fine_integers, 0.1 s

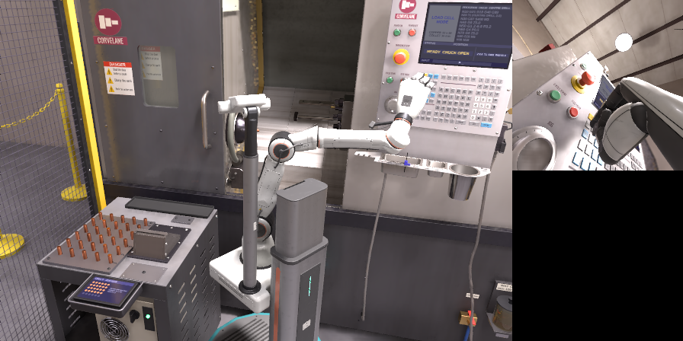R -258 -545 1564, 17 -97 15, -3 14 99, 0, tips 30 62 114, 25 67 177, 9 62 105, -14 57 94, -32 55 85. Base. Camera -1005 972 1863, 68 -61 -40, -66 -75 1
-25752,-54485,156365,14192,1191,1463,0,3010,6242,11395,2455,6702,17655,903,6191,10528,-1434,5683,9416,-3160,5478,8497,0,0,0

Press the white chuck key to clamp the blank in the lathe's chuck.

-25376,-55207,156404,14185,1175,1447,0,3021,6243,11406,2395,6810,17745,905,6191,10519,-1443,5703,9435,-3151,5426,8560,-7,-4,1
